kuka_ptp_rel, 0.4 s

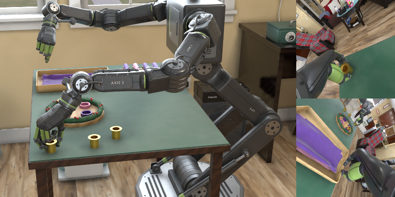R joints 70 29 -48 59 88 -82 -75, 622 -177 100, 24 1 -97, -1 100 0, 5, tips 15 32 124, 16 61 125, 6 44 74, -10 40 66, -22 39 60. L joints 63 55 -57 61 60 -55 19, 621 494 24, 0 0 -100, -97 -25 0, 23, tips 15 -27 124, 24 -65 125, 6 -65 125, -10 -40 66, -21 -39 59. Torso joints 306. Base. Camera 594 1853 720, -19 -91 -38, -98 20 1

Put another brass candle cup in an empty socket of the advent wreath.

R: GRIP(5.3)
L: PTP_REL {A1 0.41, A2 0.21, A3 0.12, A4 0.37, A5 0.05, A6 -0.63, A7 0.00}
L: GRIP(4.7)
L: SET_thumb({thumb_x 4.1, thumb_y -26.2, thumb_z -13.4})
L: SET_index({index_x -1.9, index_y 13.8, index_z -5.9})
L: SET_middle({middle_x -0.8, middle_y 13.1, middle_z -6.3})
L: SET_ring({ring_x 0.1, ring_y 0.0, ring_z -4.5})
L: SET_little({little_x 1.1, little_y -1.0, little_z -3.3})
